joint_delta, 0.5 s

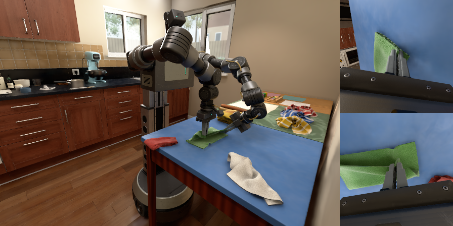R joints 102 11 -122 108 -58 2 1, 465 -106 903, 0 0 -100, 6 -100 0, 4. L joints 89 -5 -139 52 -60 69 64, 487 75 871, -66 -17 -74, 74 3 -67, 3. Torso joints 764. Base. Camera 905 -738 1266, -71 62 -33, 66 75 2

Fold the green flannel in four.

R475497476442520501451496 L494487480478510521499499 B500500500
